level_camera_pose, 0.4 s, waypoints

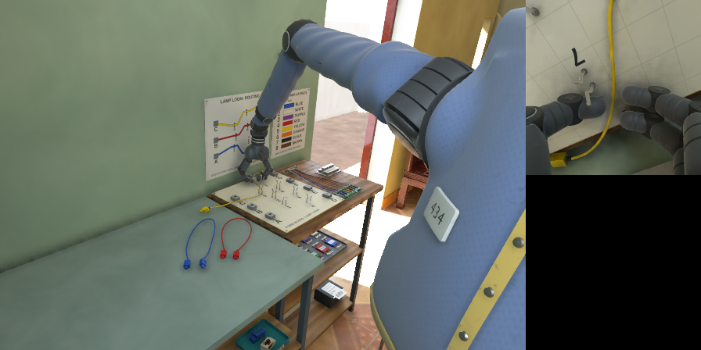R -7 661 1469, -5 100 3, -96 -4 -28, 15, tips 0 -19 158, 15 18 160, -15 18 160. Base. Camera 684, 2 40 92, 100 -5 0
R498665617495600503404496472015t500500500i500500500m500500500 B500500500

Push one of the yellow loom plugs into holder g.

R498666617495600503404496472015
